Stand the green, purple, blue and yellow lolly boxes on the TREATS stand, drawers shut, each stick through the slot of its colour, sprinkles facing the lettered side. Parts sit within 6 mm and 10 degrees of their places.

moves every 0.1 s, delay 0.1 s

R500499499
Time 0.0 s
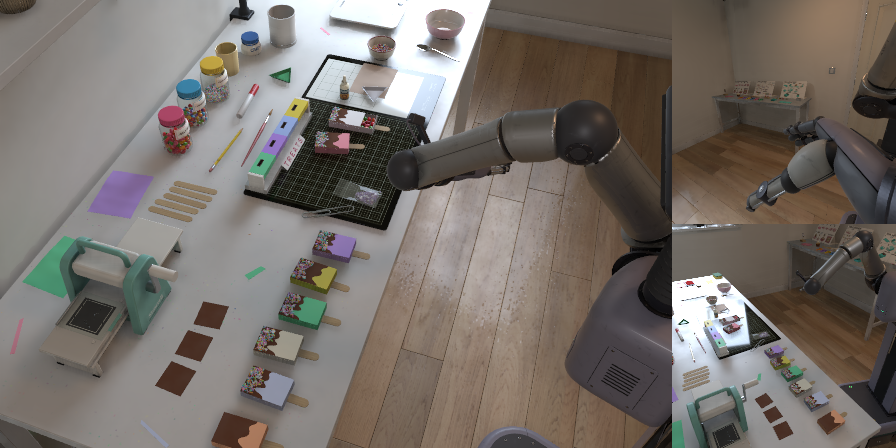C549 R563708479533558575594479474080t513490603i518589604m503590605r489590602e582649426

Re501500504
Re503499510
hold
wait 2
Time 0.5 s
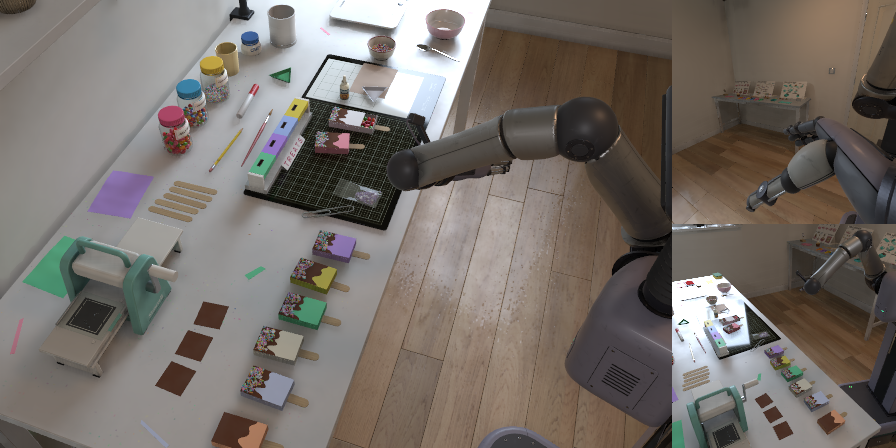C549 R563708479533558574594479474080t513490603i518589604m503590605r489590602e582649428

hold
hold
B501498505
B502494514
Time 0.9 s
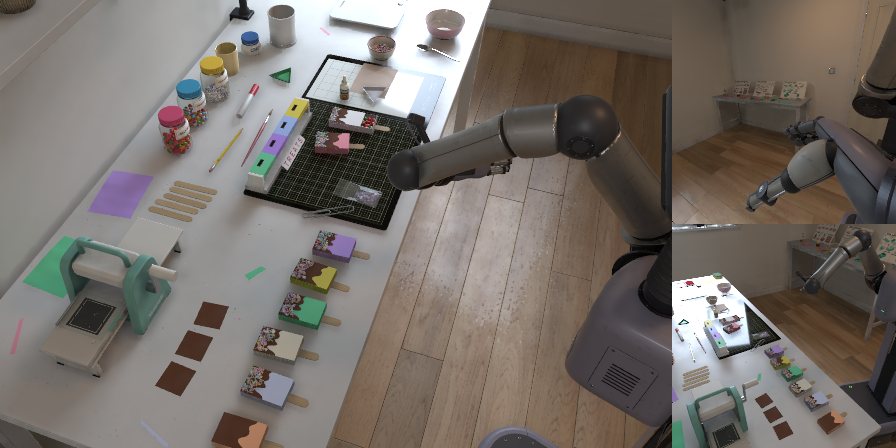C549 R563708479533558575594479474080t513490603i518589604m503590605r489590602e582649429

B504489524
B506484532
B507481541
B509477550
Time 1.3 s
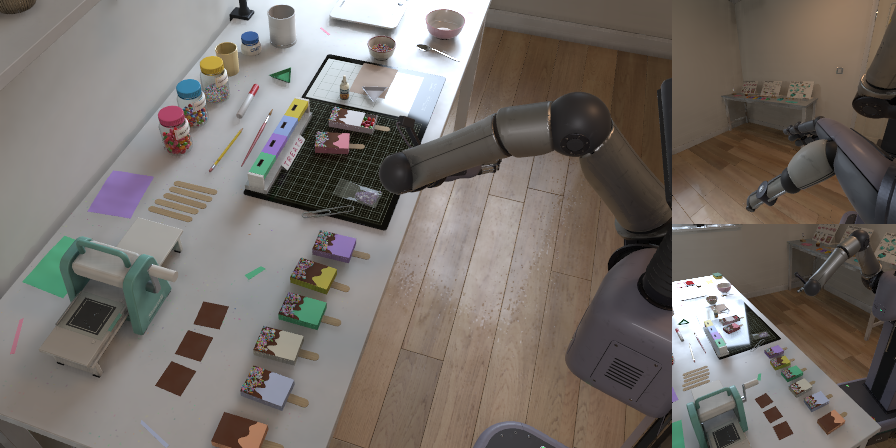C549 R557708480528558577596479481080t513490603i518589604m503590605r489590602e580649431

B510474558
R500500500 B512471564
B513468570
B515465575
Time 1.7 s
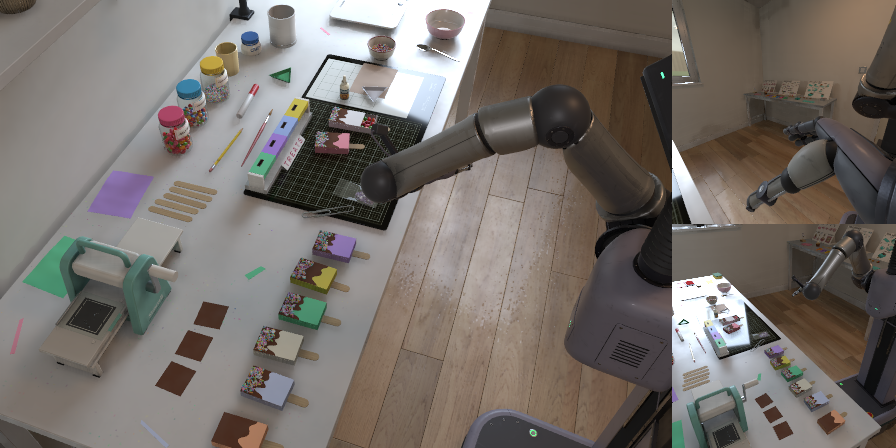C549 R540708479512558581598479500080t513490603i518589604m503590605r489590602e572649436

B515464580
B516463583
B516462585
B517461586
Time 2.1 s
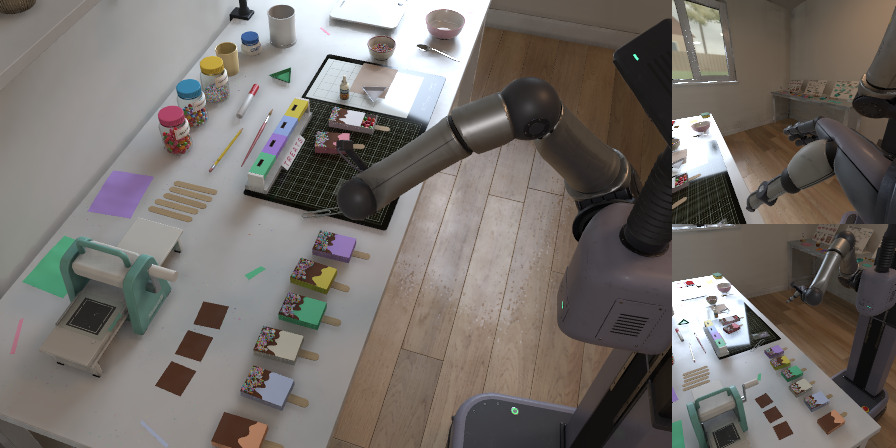C549 R523708476495558581596479520080t513490603i518589604m503590605r489590602e565649439

B517461586
B517461585
B516463583
B515464580
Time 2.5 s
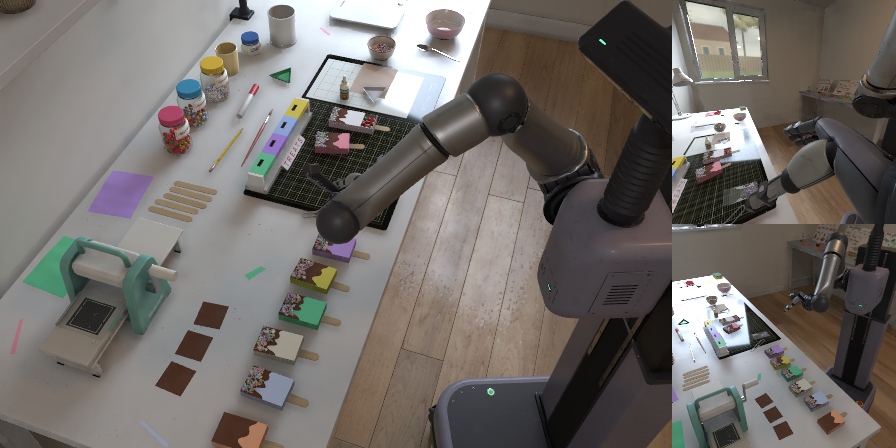C549 R504708467476558578588479543080t513490603i518589604m503590605r489590602e554649442

B514466576
B513468570
B512471564
B511474557
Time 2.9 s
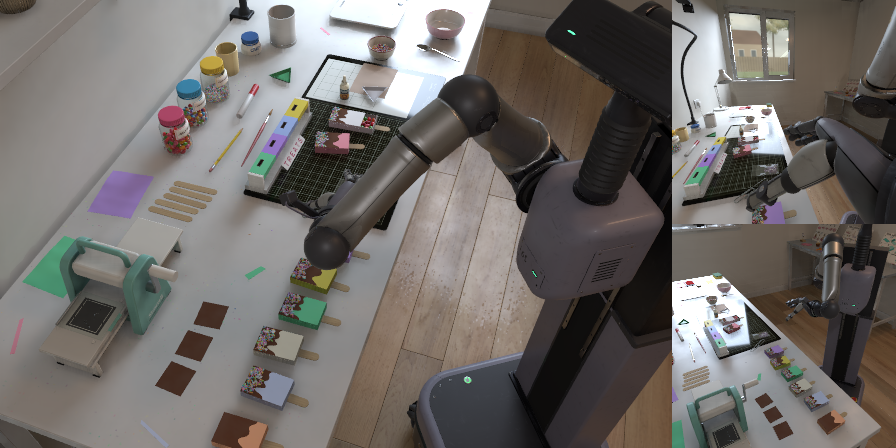C549 R490708455460558571577479561080t513490603i518589604m503590605r489590602e543649441

B509478549
B507482541
B505485532
B504489523
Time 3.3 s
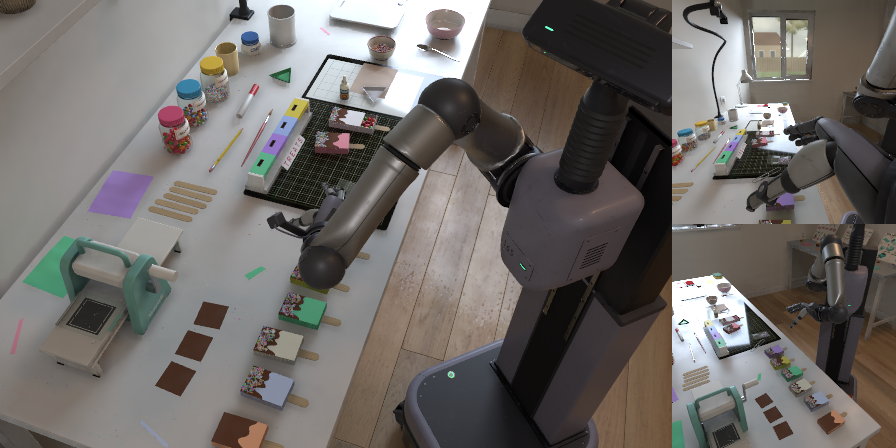C549 R483708446450558565568479571080t513490603i518589604m503590605r489590602e537649440

B502494513
hold
hold
hold
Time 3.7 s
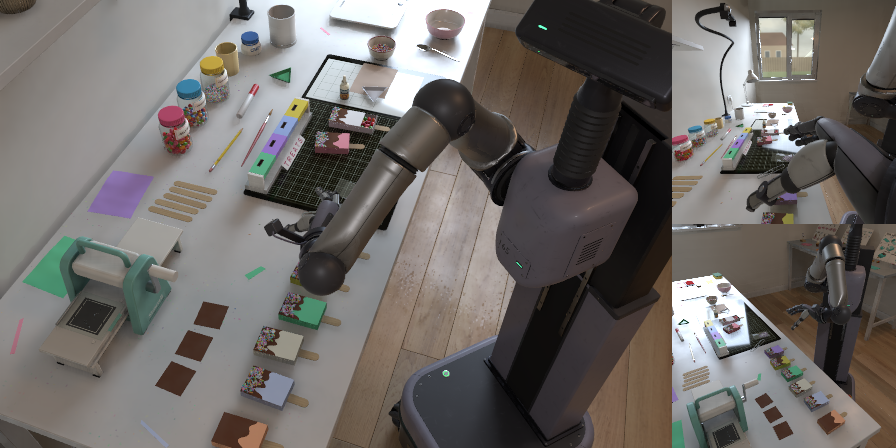C549 R481708444448558563565479573080t513490603i518589604m503590605r489590602e535649439

hold
hold
R493508505501493501500t500505501i500495501m500495500r500495500
R485517510502486503500
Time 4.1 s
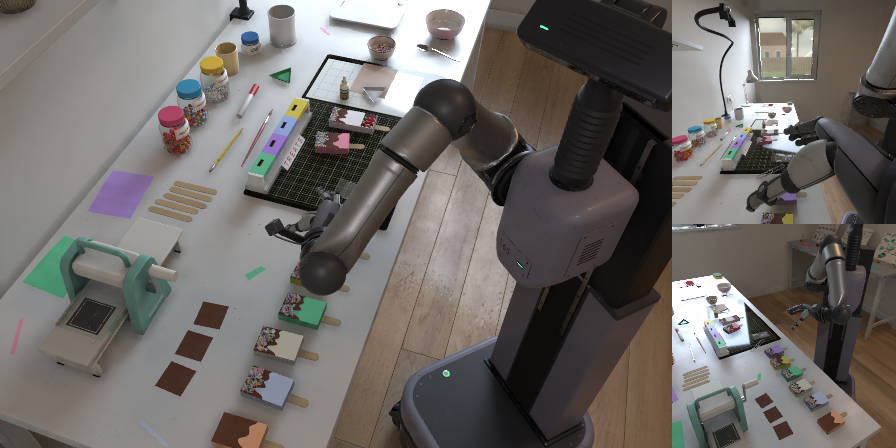C549 R481708444448558563565479573080t513490603i518589604m503589605r489590602e535649439

R477525515504478503500t500505501i500494501m500495500r500495500
R473529517506473503500t500505500i500495500m500495500r500495500e492503504
R473529516508470502500t500503500i500498500m500499500e489503507
R474527514509469501500t500511501i500495501m500497500r500497500e490503506
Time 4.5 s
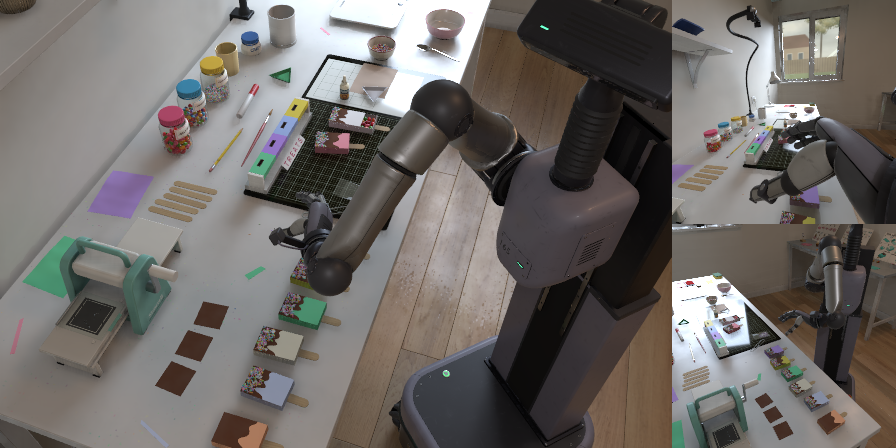C549 R473715448433553552548477585072t513497605i518580606m503582605r490582602e534650439

R477523511510468500500t500501500i500499500
R480520510511468499500t500511501i500494501m500496500
R483517508512469498500t500497499i500501499m500499500e493503504
R485515507513469498500i500502499e491503506
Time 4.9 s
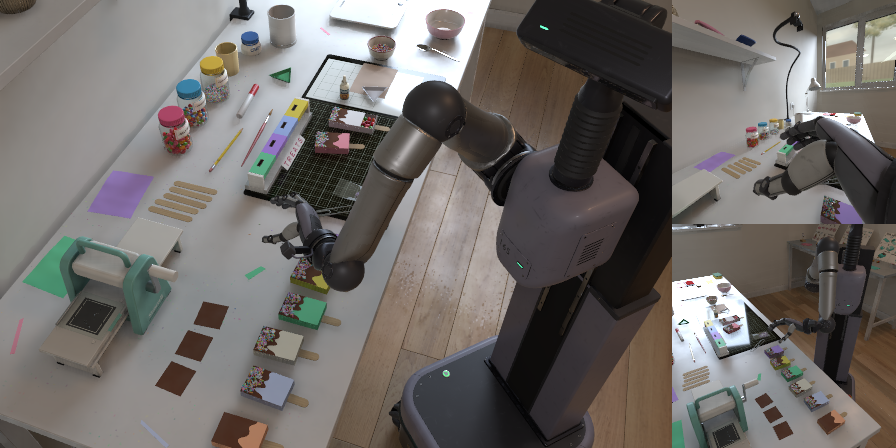C549 R465723452417548530513465593060t513505605i518576606m503579605r490580602e531651440

R487514505514470497500t500494499
R488512504514470497500
R490510502515470497500
R492509501515471497500e494504501
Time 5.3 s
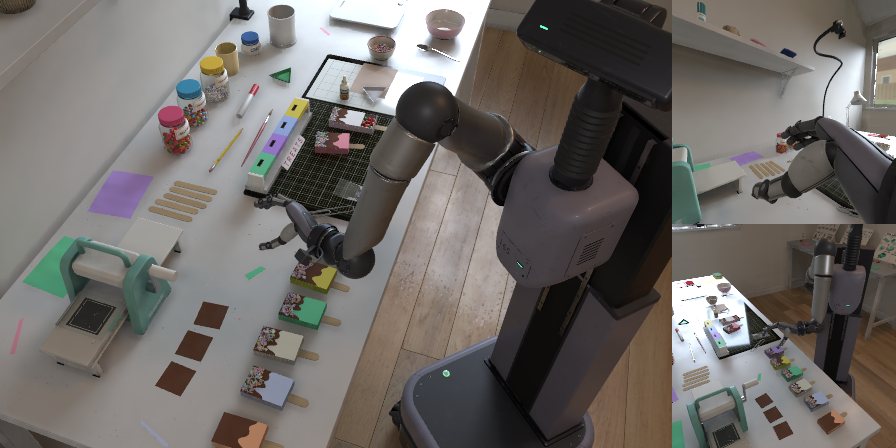C549 R460727453413548512486453587068t513499604i518579605m503580605r490580602e529652441

R494509500516471497500e490504506
R495508500517472497500e489504507
R497507499517472497500e493505502
R498507498518472497500
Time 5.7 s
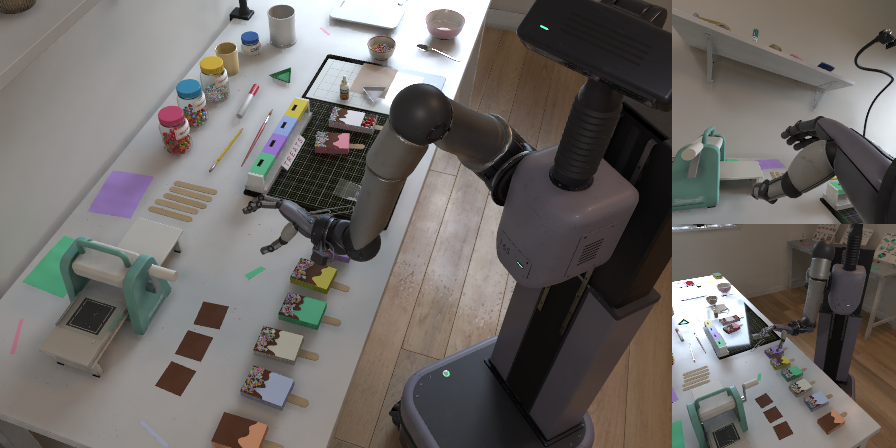C549 R458730453414550493459440569068t513499604i518580605m503580605r490580602e527653442

R499507497519472496500
R500506496519473496500
R502507496520473496500e493503505
R503507496520474496500e492502509
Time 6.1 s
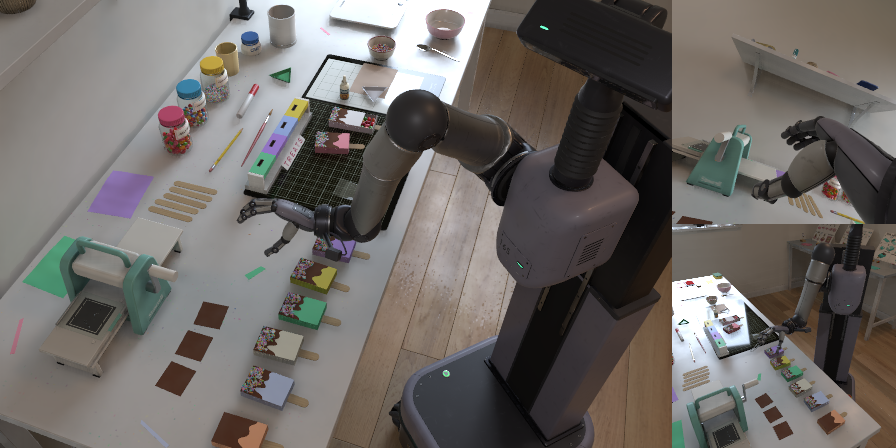C549 R458732451421557479440431541068t513499604i518580605m503580605r490580602e525655441

R505507497520474496500
R506507497521475496500
R507508497521475495500
R508509496522476494500e500500500
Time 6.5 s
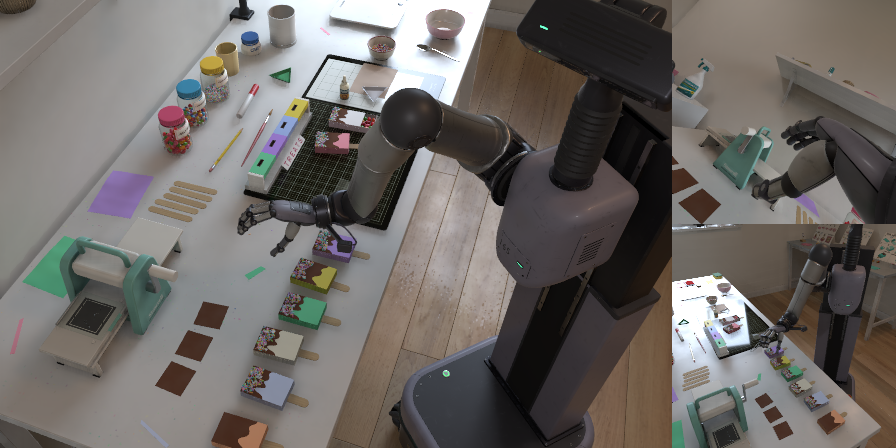C549 R459735450430566472430429507068t513499604i518580605m503580605r490580602e524656443

R509510497522476493500e499496506
R511511499522476492500
R512512501521476490500
R513513502521476489500
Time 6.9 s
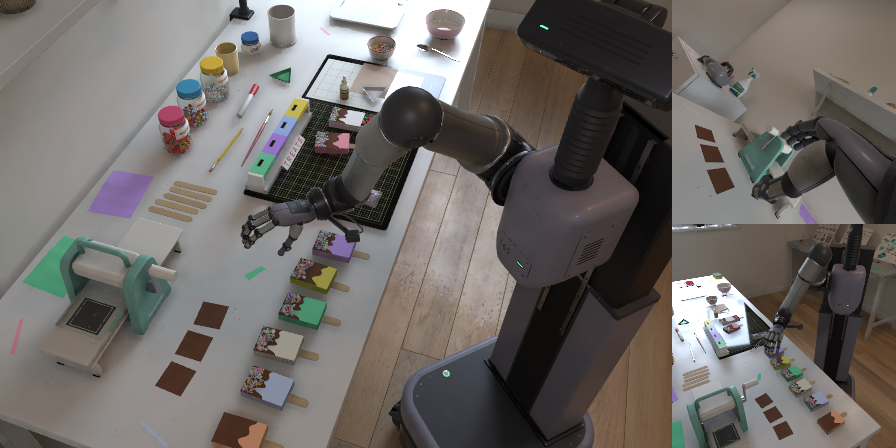C549 R462739450443578472428437472068t513499604i518580605m503580605r490580602e523655443

R514514504520477487500e502495507
R515515506519477485500e500493511
R515516509517478483500
R515516511515477481500
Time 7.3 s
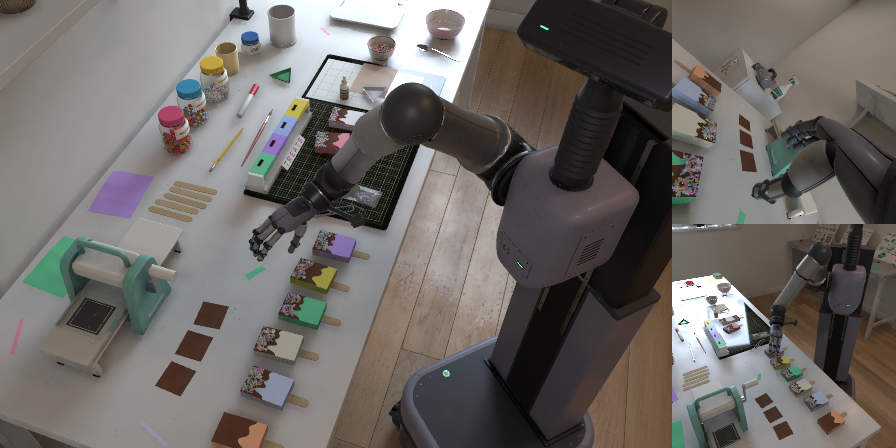C549 R467744451462590478431457442068t513499604i518580605m503580605r490580602e524654444

R515517512513478479500
R515518514511478478500
R514518516508479477500
R514517517506479476500
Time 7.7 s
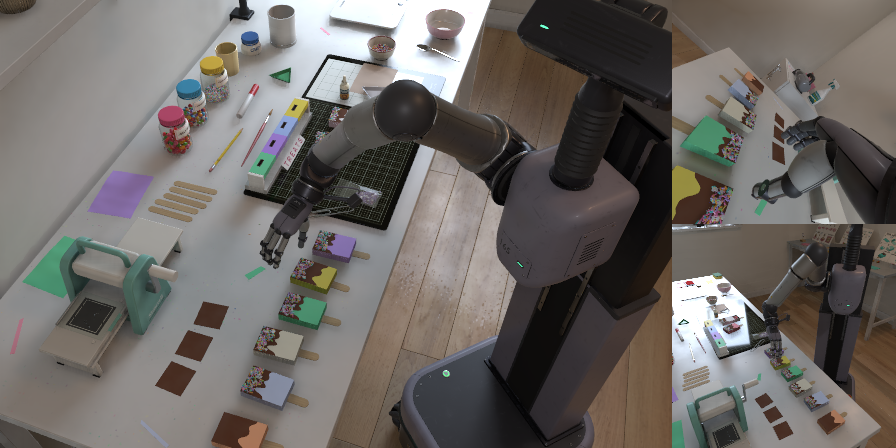C549 R472750455488598484441480422068t513499604i518580605m503580605r490580602e522655447

R513515516504481477500
R511512515503484479500
R509510512501487484500
R507507509500491488500
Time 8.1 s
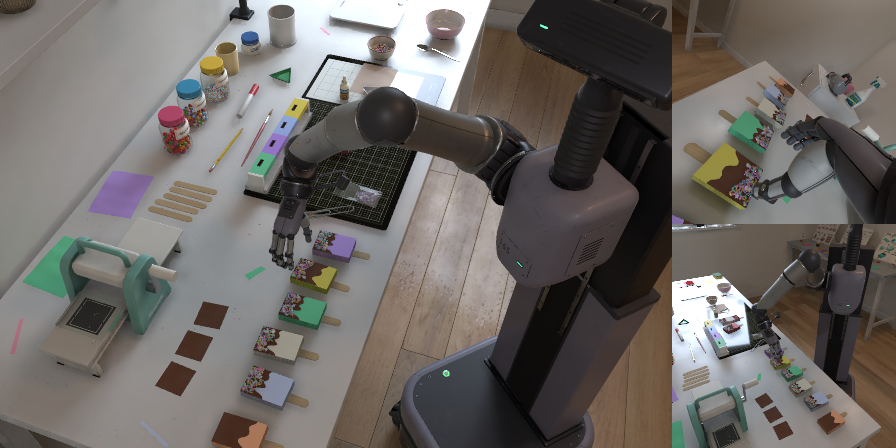C549 R477755460515598489455496411068t513499604i518580605m503580605r490580602e515661450

R505504505500494492500
hold
hold
hold
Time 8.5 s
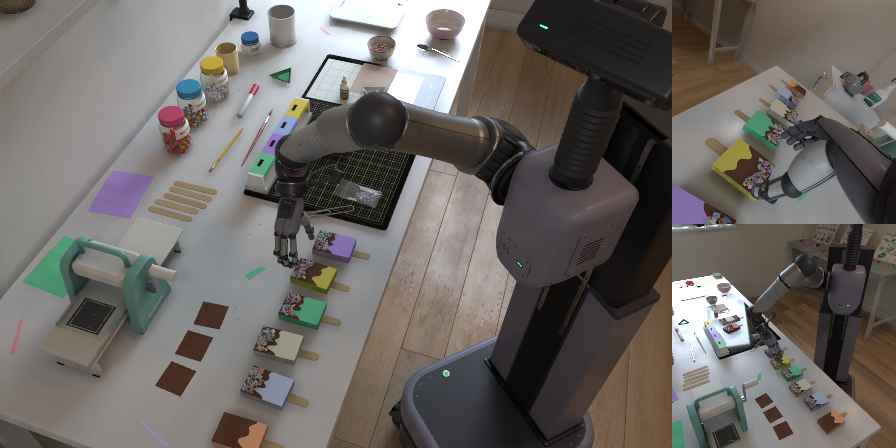C549 R478757462524597490461500408068t513499604i518580605m503580605r490580602e512664452

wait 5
R501498499
hold
hold
R501499499
hold
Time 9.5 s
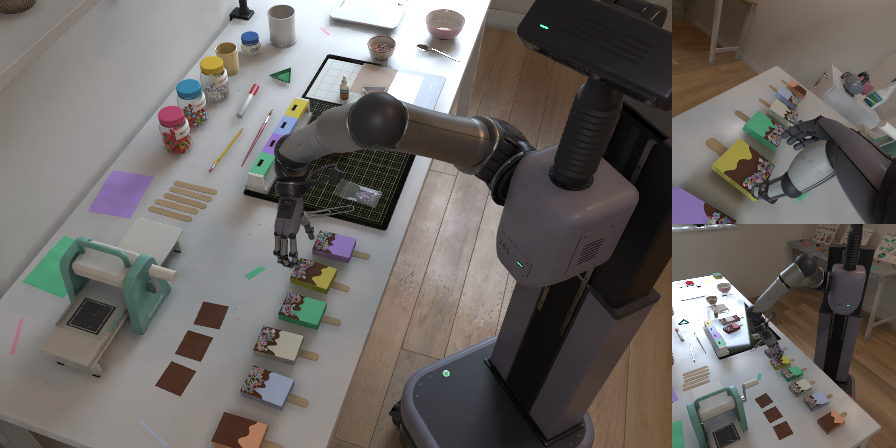C549 R478756462524597490461500408068t513499604i518580605m503580605r490580602e512664452

hold
R503511498
R504524498500500501500
R507537497
R508543496
R509539496
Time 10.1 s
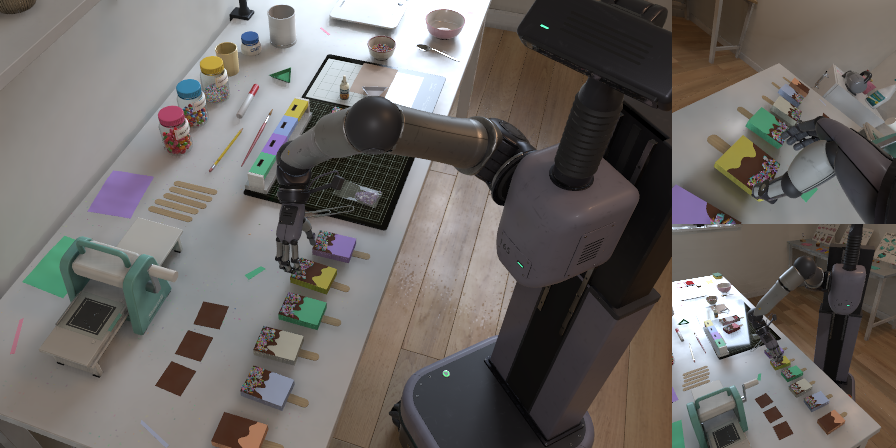C549 R479762462524597490461500408068t513499604i518580605m503580605r490580602e510667452

R508530497
R506518498
hold
R502503499
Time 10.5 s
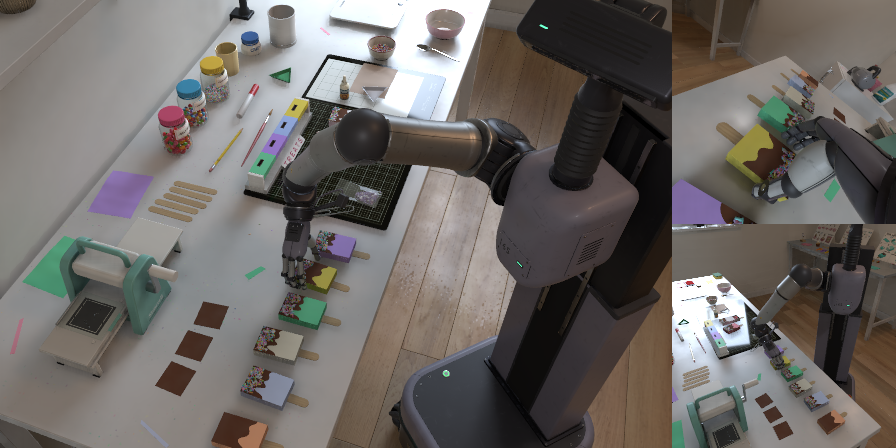C549 R481773461523597490461500408068t513499604i518580605m503580605r490580602e507674453

hold
hold
hold
Rt501507500i500494500m500494500r500494500
Rt501509500i500490500m500490500r500490500
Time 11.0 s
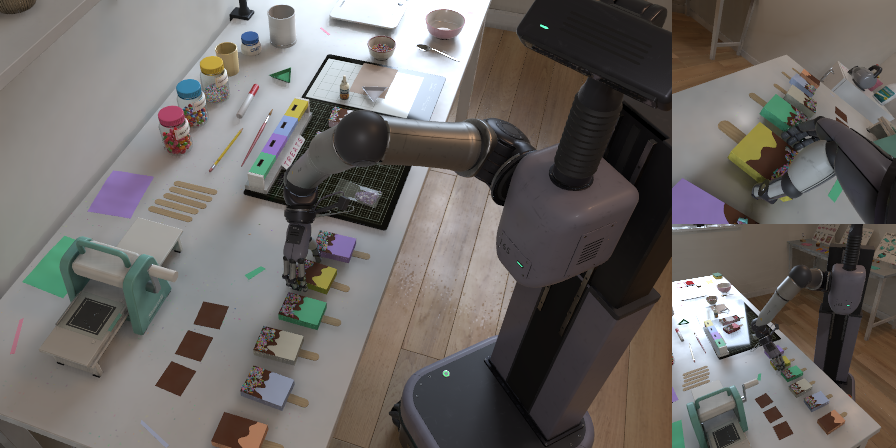C549 R481774461523597490461500408068t513499604i518580605m503580605r490580602e506674453

Rt501508500
hold
Rt501506500i500496500m500496500r500498500
Rt501509500i500494500m500495499r500497500
